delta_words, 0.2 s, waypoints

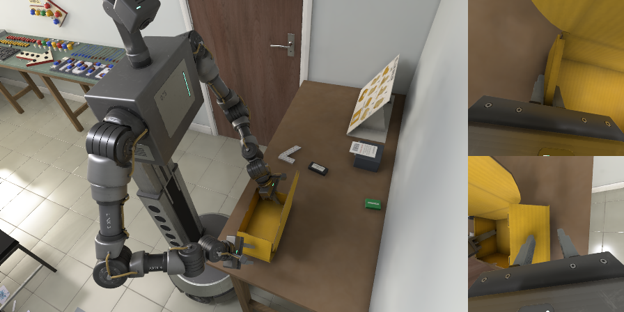R -76 1079 488, 57 79 22, -18 38 -91, 45. L 58 1141 767, 39 91 -17, -39 0 -92, 9. Base. Camera 1944, -9 73 68, 99 13 0

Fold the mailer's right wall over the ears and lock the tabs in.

R right 13 up 15 away 20 tipnear 4 cw 1 tipright 2 open 21 L left 1 down 4 near 1 tipnear 1 cw 1 tipright 1 close 5 B500500500
